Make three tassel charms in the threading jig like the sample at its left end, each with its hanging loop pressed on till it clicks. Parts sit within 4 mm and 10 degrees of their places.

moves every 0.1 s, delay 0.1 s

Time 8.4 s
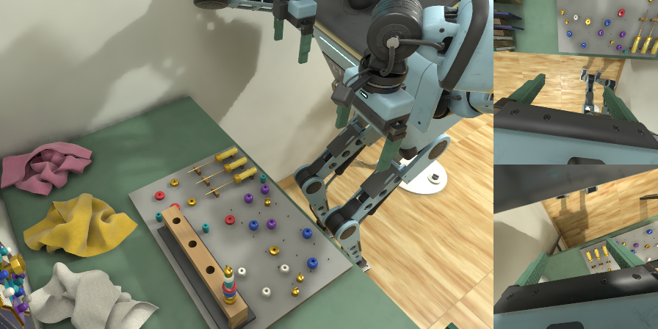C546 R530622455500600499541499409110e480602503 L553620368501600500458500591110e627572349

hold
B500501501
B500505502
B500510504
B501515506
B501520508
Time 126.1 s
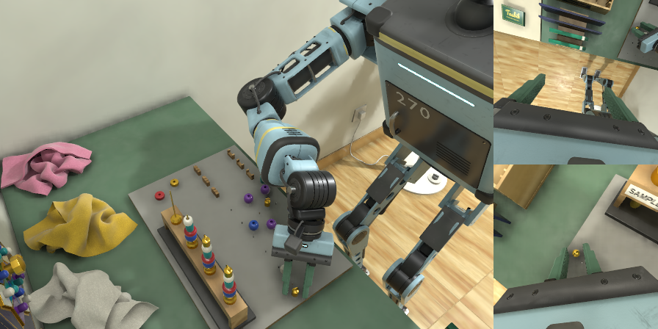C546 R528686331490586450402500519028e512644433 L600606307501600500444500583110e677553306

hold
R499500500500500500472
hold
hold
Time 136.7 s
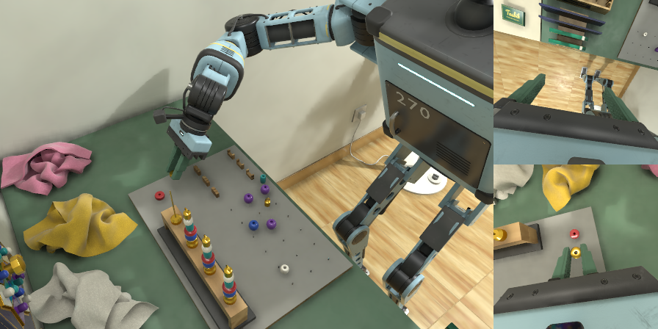C546 R460670397457586471444500583019e501629489 L600605307501600500444500583110e677553306

R517466464
R517467464
R518467465
R518466465e494484463
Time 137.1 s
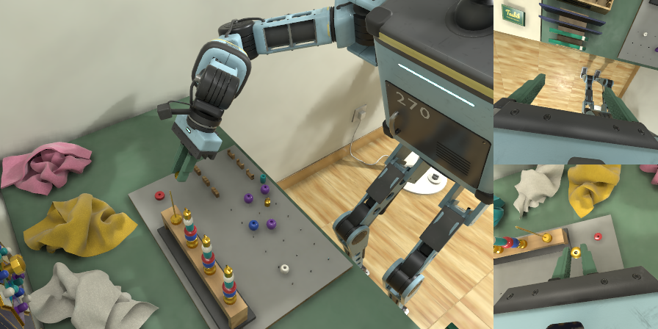C546 R467657384457586471444500583019e498627477 L600606307501600500444500583110e677553306

R514468466
R509472469
R500481477
R493490486
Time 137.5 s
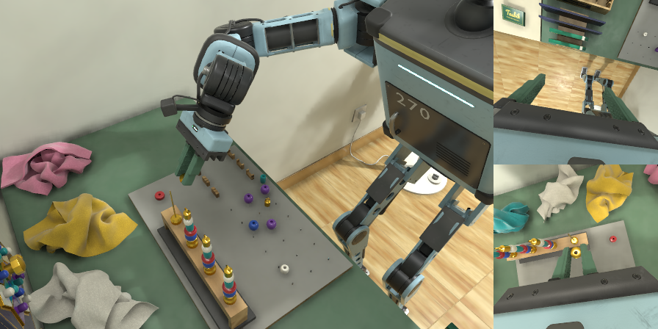C546 R472644370457586471444500583019e496620462 L600605307501600500444500583110e677554306

R492496493
R496498496
hold
R499499500
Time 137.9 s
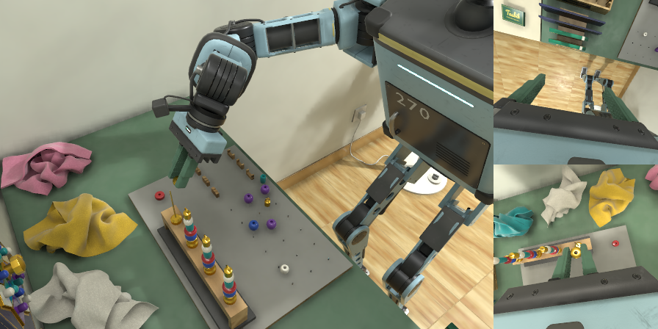C546 R469643367457586471444500583019e496618457 L600606307501600500444500583110e677554306

R499499500
hold
hold
R494501496
R488502492
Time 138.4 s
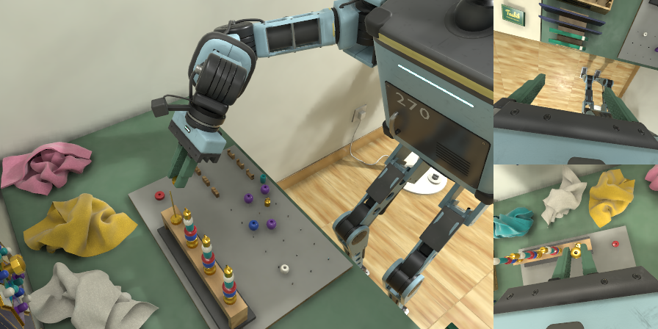C546 R469642367457586471444500583019e496618457 L600606307501600500444500583110e677554306

R489505492
R493508495
R497511498
R499515500
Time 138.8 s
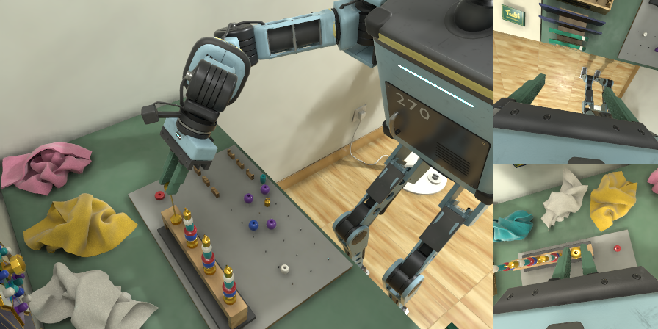C546 R465644364457586471444500583019e497618454 L600606307501600500444500583110e677554306

R500523500
R500530500
R500534500
R500533501
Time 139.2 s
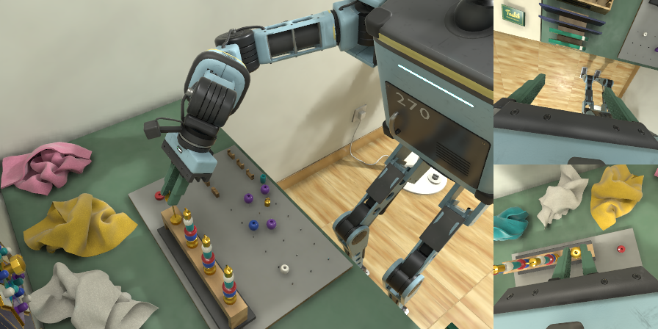C546 R465654364457586471444500583019e497623455 L600606307501600500444500583110e677554306

R499528501
R500521500500500500514
R500512500500500500512
hold
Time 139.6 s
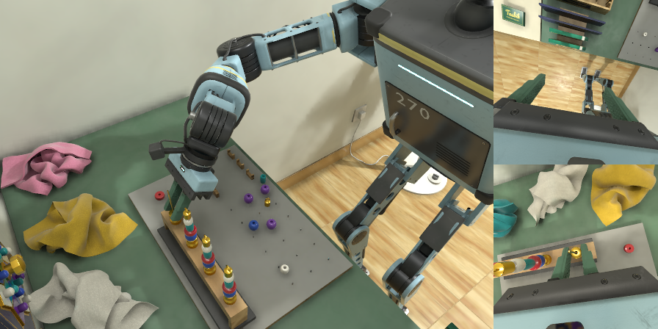C546 R465666364457586471444500583028e498629456 L600606307501600500444500583110e677554306

hold
hold
hold
R507499504500500500504
R516499510
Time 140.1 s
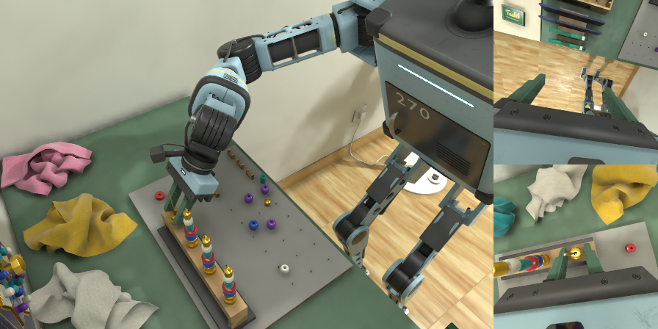C546 R465667364457586471444500583031e499629456 L600606307501600500444500583110e677554306

R527500514
R536502514
R543507509
R546510504
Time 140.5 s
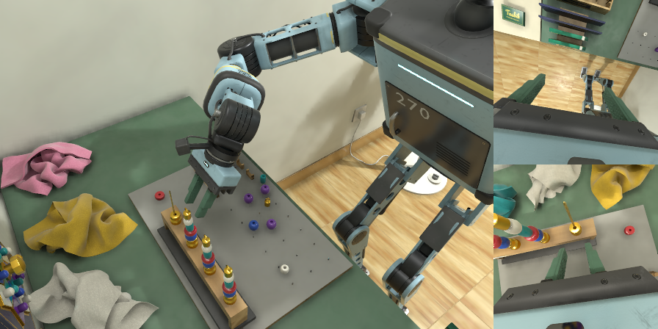C546 R480667370457585471444500583035e499632463 L600605307501600500444500583110e677554306

R547512501
R547512501
R543512501
R537512501
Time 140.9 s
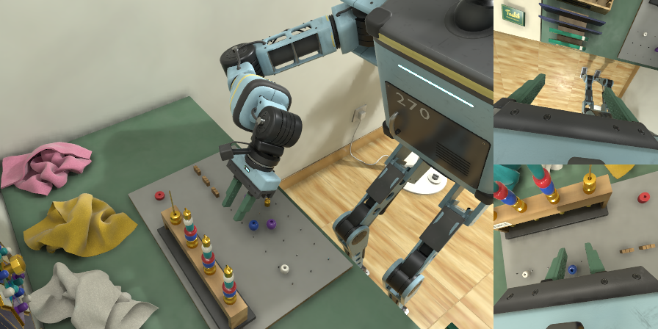C546 R498672371457585471444500583035e500636461 L600606307501600500444500583110e677554306

R524513501
R511514500
R503510500501500500500
R501506500
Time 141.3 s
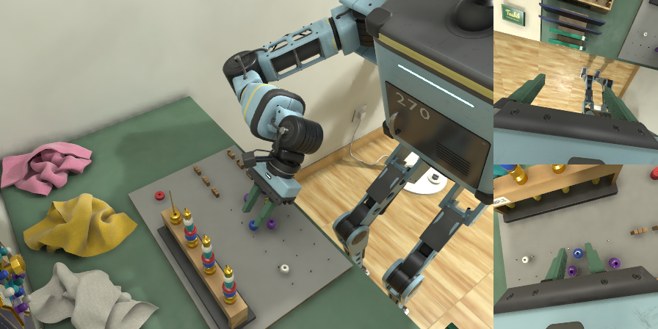C546 R507677371457585471444500583035e502640459 L600606307501600500444500583110e677554306

R501502500
hold
hold
hold
R499509500
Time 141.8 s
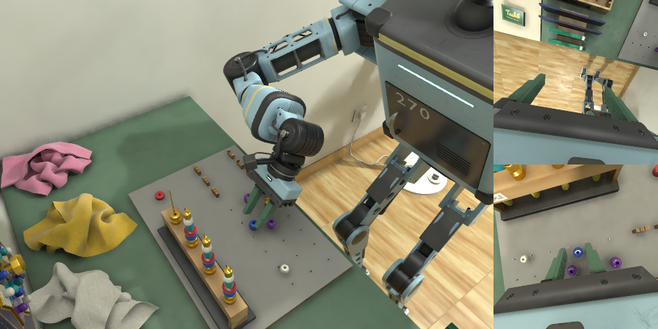C546 R507678371457586471444500583035e502641458 L600606307501600500444500583110e677554306

R499518501
R500520501
R500516500
R500509500
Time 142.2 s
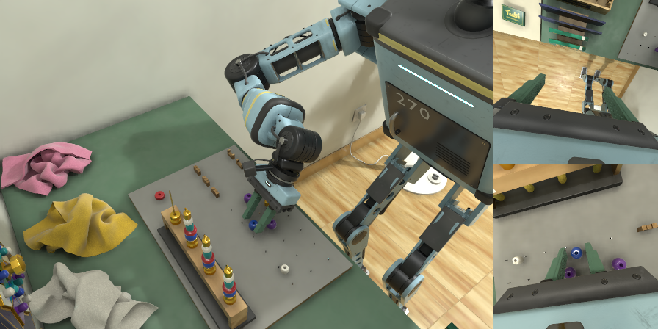C546 R507683371457586471444500583035e503643459 L600606307501600500444500583110e677554306

hold
hold
R500500500500500500480
hold
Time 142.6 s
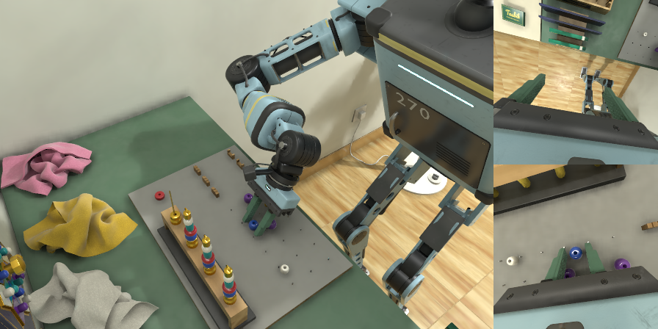C546 R507686371457586471444500583035e504644460 L600606307501600500444500583110e677554306

hold
hold
R500499500
R500491500
R499481500500500500490
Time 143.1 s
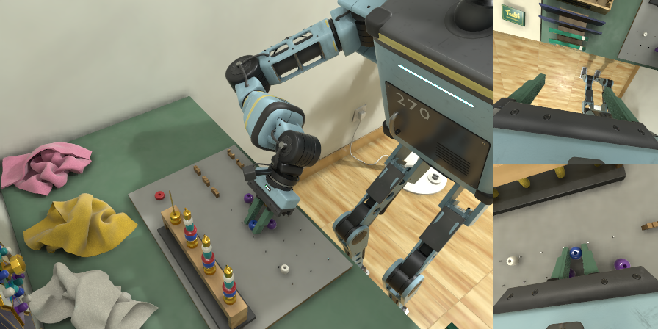C546 R507686371457586471444500583022e504644460 L600606307501600500444500583110e677554306

R492470499
R484462499
R475461499
R469464499
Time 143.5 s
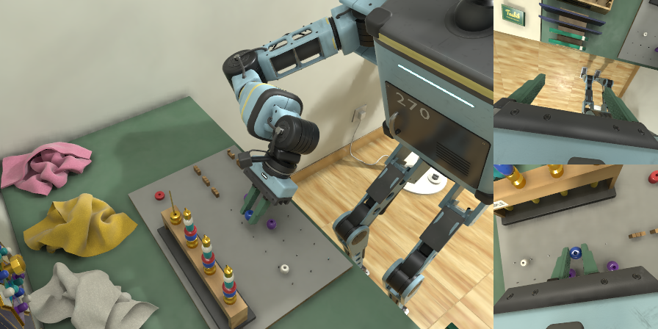C546 R503674371457586471444500583022e501639459 L600606307501600500444500583110e677554306

R466465499
R465464499499500500500
R466464499
R466465498
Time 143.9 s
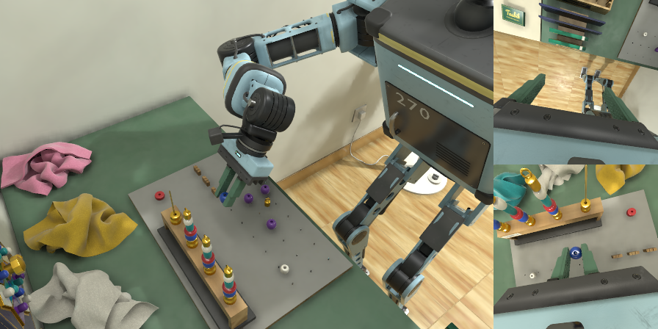C546 R487657370457586471444500583022e498627460 L600606307501600500444500583110e677554306

R466467497
R467471495
R474481494
R484490493
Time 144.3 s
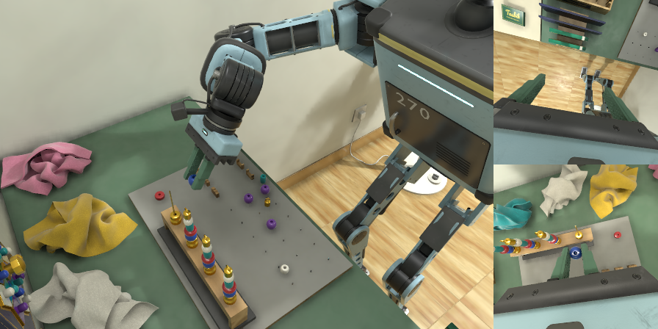C546 R475645369457586471444500583022e497621459 L600606307501600500444500583110e677554306

R492496495
R495498497
R498499499
R499499499
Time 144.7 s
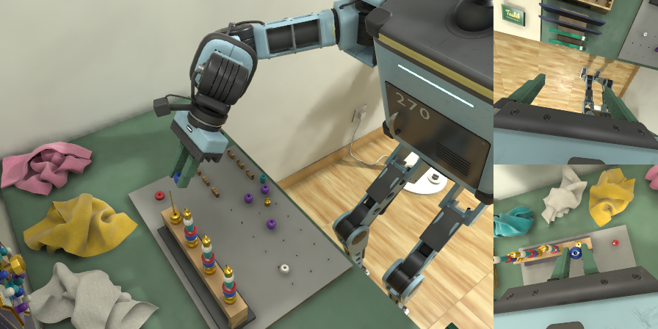C546 R470642367457586471444500583022e497619456 L600606307501600500444500583110e677554306

Re500497501
hold
hold
hold
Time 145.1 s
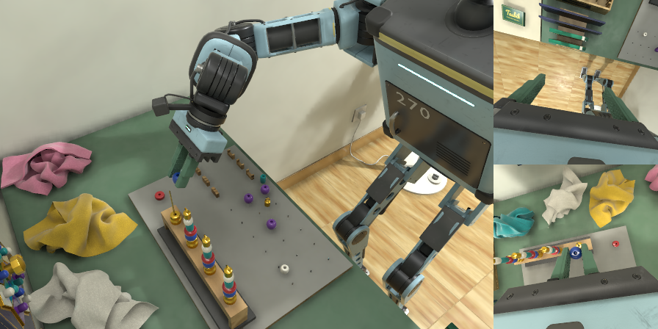C546 R470642367457586471444500583022e497618456 L600605307501600500444500583110e677553306

hold
hold
R492501496
R486502492
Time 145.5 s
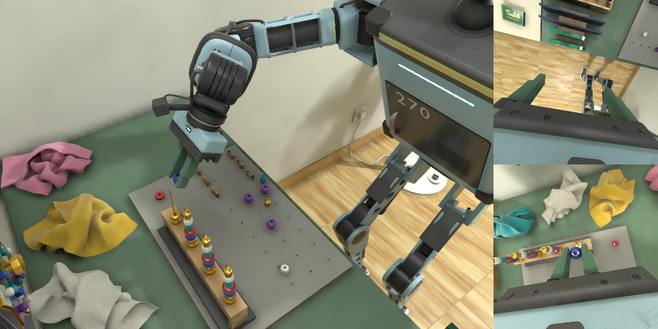C546 R469642367457586471444500583022e497618456 L600606307501600500444500583110e677554306

R488506492
R494511496
R498517499
R499522500
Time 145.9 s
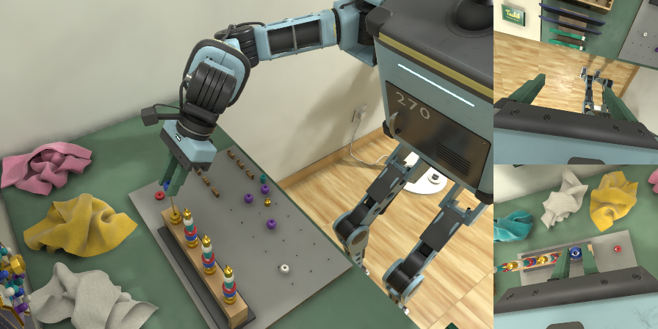C546 R465646364457586472444500583022e497619454 L600606307501600500444500583110e677553306

R499530500
R500536500
R500533501
R500525501500500500514
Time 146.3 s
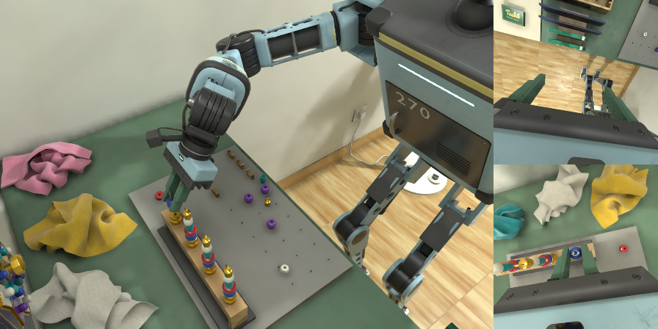C546 R465659364457586471444500583022e498625455 L600606307501600500444500583110e677554306

R500514500500500500511
hold
hold
R500500500
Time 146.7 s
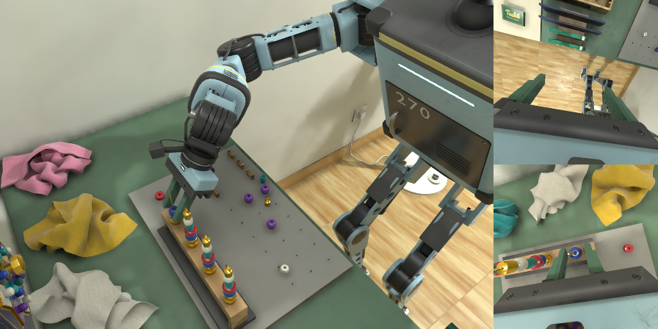C546 R465664364457586471444500583033e499628456 L600606307501600500444500583110e677553306

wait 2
R508499506500500500503
R516499512
R516500518
R509503522
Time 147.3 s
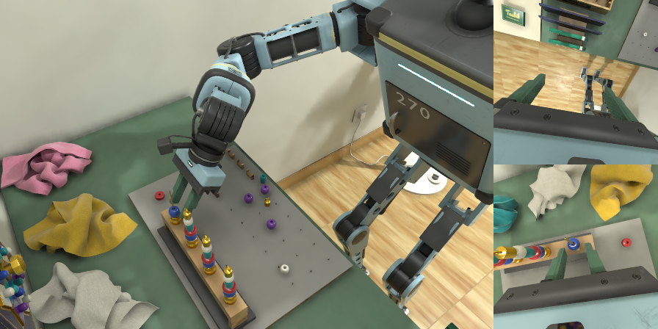C546 R469664367457586471444500583036e498629459 L600606307501600500444500583110e677554306

R492508527
R476512531
R467514533
R465516534
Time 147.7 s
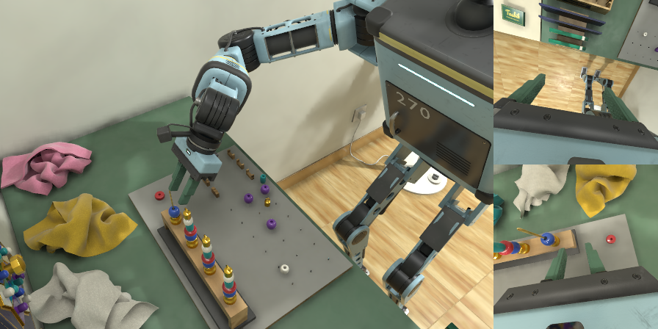C546 R464667379457586471444500583036e498630470 L600606307501600500444500583110e677554306

R466515533
R470515530
R480515519
R490515509
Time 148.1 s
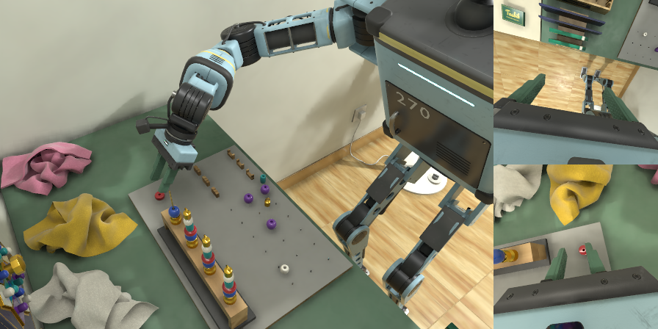C546 R451674393458586472444500583036e500631481 L600606307501600500444500583110e677554306

R497510503
R499505501
hold
hold
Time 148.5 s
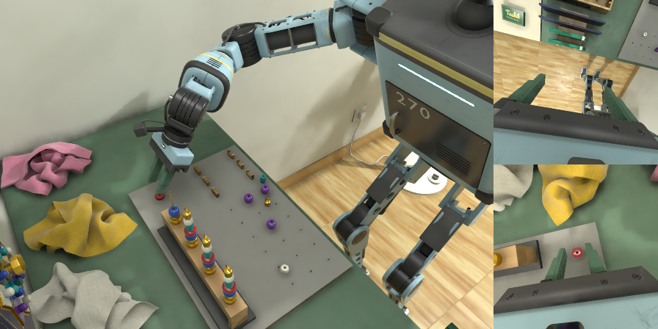C546 R449678394458586471444500583036e500632482 L600606307501600500444500583110e677554306

hold
R500510499
R500519499
R500521499e501505499
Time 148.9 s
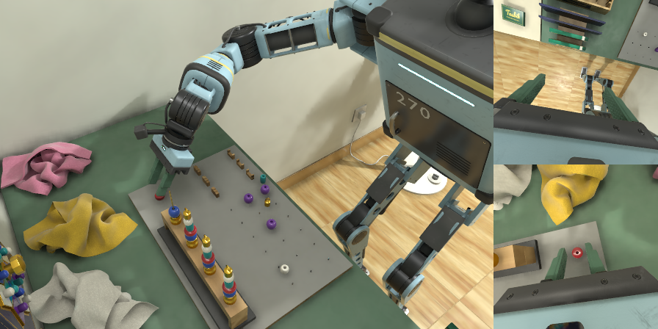C546 R449681394458586472444500583036e500633482 L600606307501600500444500583110e677553306

R499516500
R499509500
R500503500
hold
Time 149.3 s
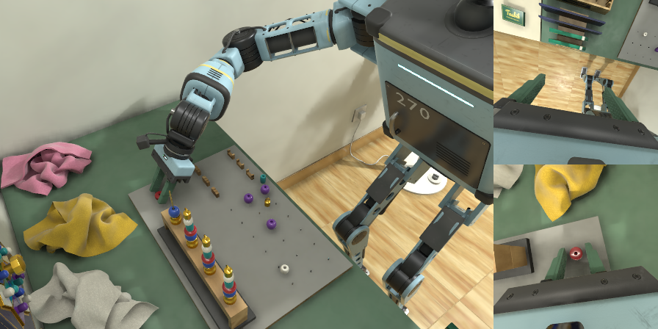C546 R449686393458586471444500583036e501635481 L600605307501600500444500583110e677554306

R500500500500500500481
hold
hold
hold
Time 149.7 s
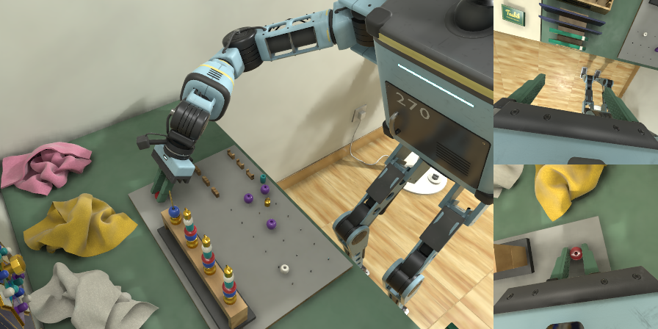C546 R449686393458586471444500583023e501635481 L600606307501600500444500583110e677554306

R500499500
R500491500
R502480499500500500490
R507469494
R514462488
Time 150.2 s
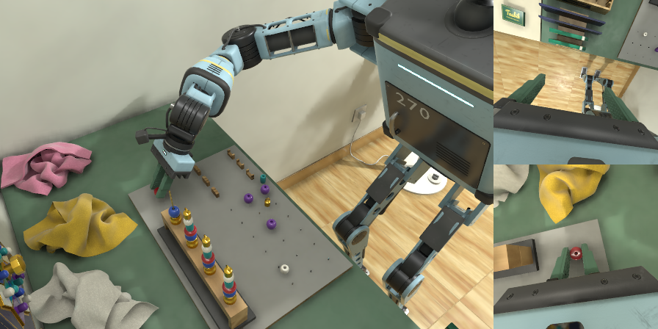C546 R450679393457586471444500583023e500632481 L600606307501600500444500583110e677554306

R520461480
R525464476
R527465475
R527465475
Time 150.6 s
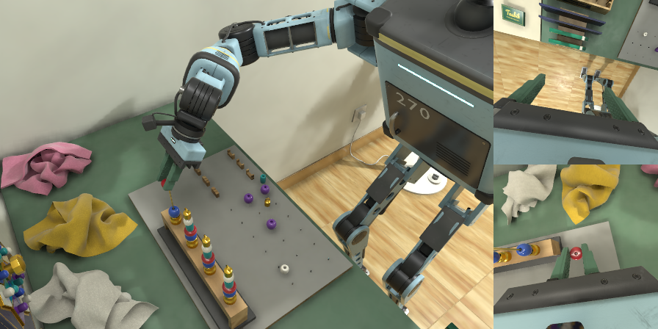C546 R459665385457586471444500583023e498629477 L600606307501600500444500583110e677554306

R526465474
R525466475
R521469476
R515474478
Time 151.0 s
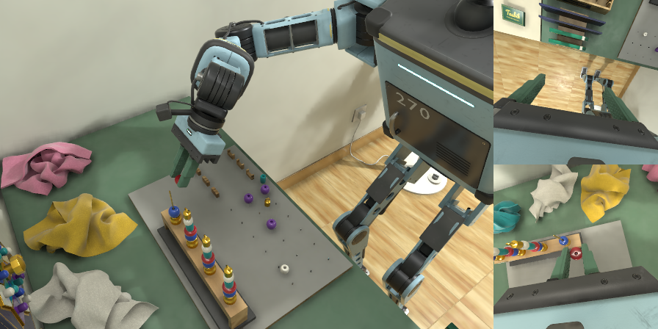C546 R469650374457586471444500583023e496623466 L600606307501600500444500583110e677554306

R504482483
R495490489
R493496494
R496498496
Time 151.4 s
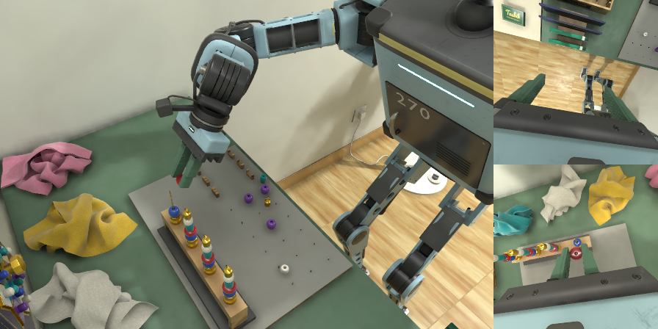C546 R470643368457586472444500583023e496619458 L600606307501600500444500583110e677554306

R498499498
hold
R499500500
hold
hold
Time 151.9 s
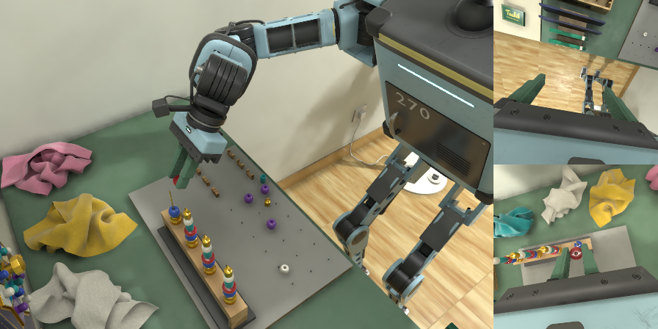C546 R470643367457586472444500583023e496619456 L600606307501600500444500583110e677554306

hold
R494501496
R487502492
R488504492
R492507495
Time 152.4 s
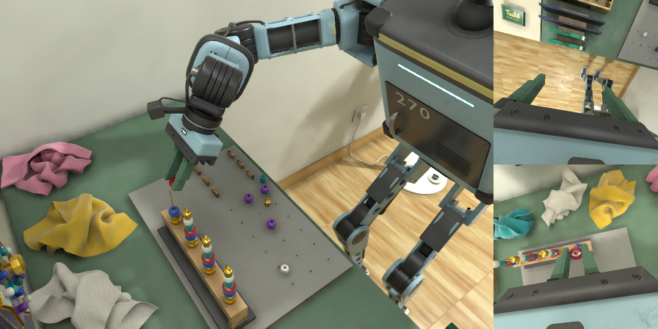C546 R467643365457586472444500583023e497619455 L600605307501600500444500583110e677554306

R496511498
R499515499
R500522500
R500529500
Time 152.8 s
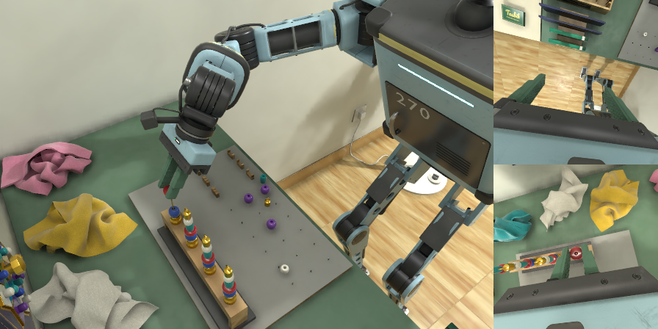C546 R465647364457586472444500583023e497620454 L600606307501600500444500583110e677554306

R500529500
R500522500500500500514
R500511501500500500512
R500504501
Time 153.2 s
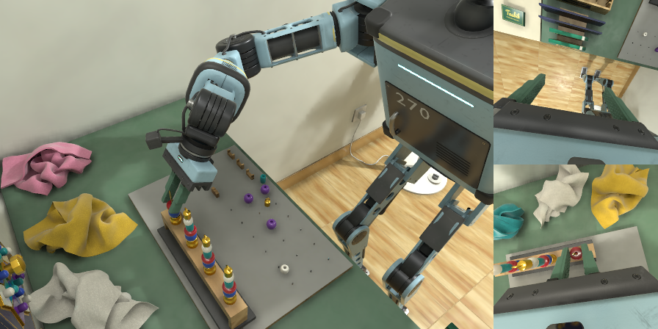C546 R465658364457586471444500583024e498626455 L600606307501600500444500583110e677554306

hold
hold
hold
R508499505500502500500
R517499512500504499500
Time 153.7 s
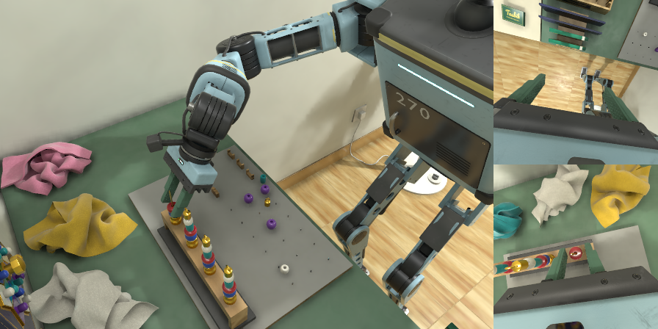C546 R465660364457586472444500583035e498626455 L600606307501600500444500583110e677554306

R525501520500509499500e499501514
R529503524500513498493
R527505523500516497500
R523508521500518497500
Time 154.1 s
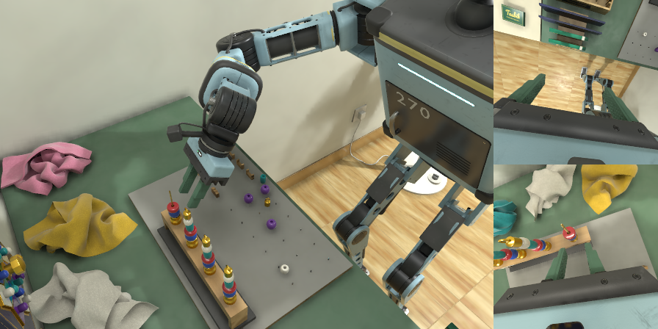C546 R474659371455586476455501589029e498627461 L600605307501600500444500583110e677553306

R521509520500519497500
R521509521501518497500
R521509521501518497500
R521508520500518497500e500503501
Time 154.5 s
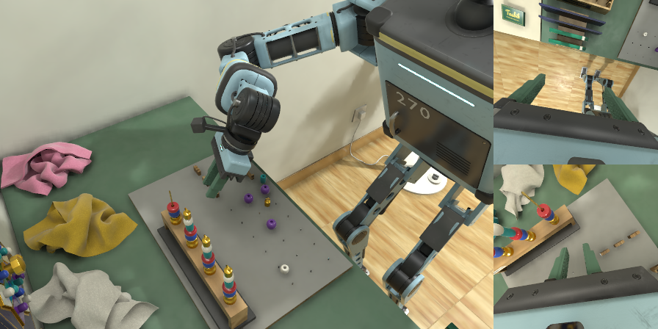C546 R484663380454588488480503598028e499631462 L600606307501600500444500583110e677553306

R521509520500518497500e499498502
R520508520501518497500e498495502
R521508520501518497500e499495501
R522509520500519497500e499496502
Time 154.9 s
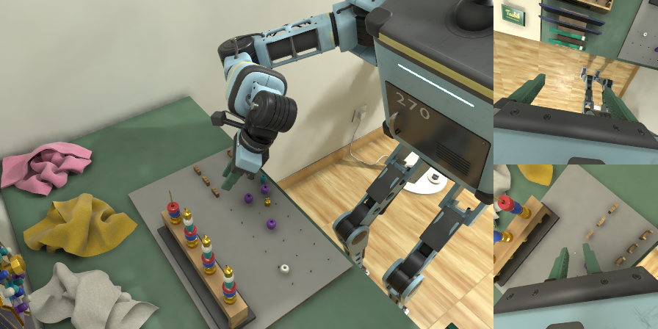C546 R493666389456590500506503600028e499631463 L600605307500600500444500583110e677554306

R522508520500519497500e499496502
R521508520500518497500e499497502
R521508520500518497500e499498503
R522509520500518497500e499496503
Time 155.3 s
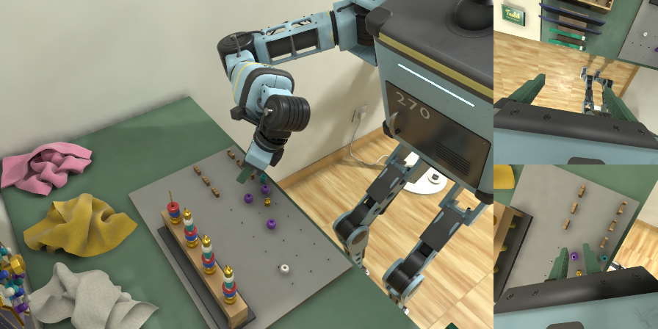C546 R502670398461591511533503594028e498630464 L600606307501600500444500583110e677554306

R522509519500518497500e499496503
R521509518500518497500e499497503
R515512513501515497500e499497503
R508514507500510498500e499495501
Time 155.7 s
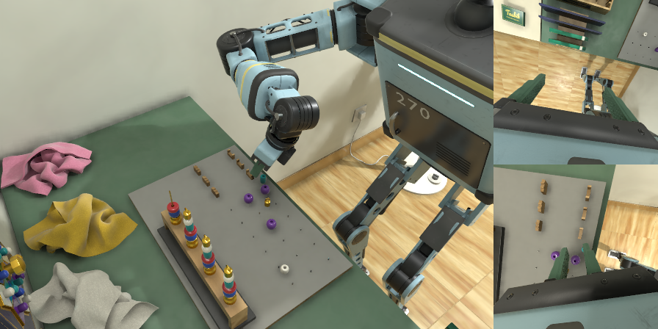C546 R511674406468593520557502582028e498628466 L600606307501600500444500583110e677554306

R504511503500506498500e499495500
R502506502500503499500e499495500
hold
hold
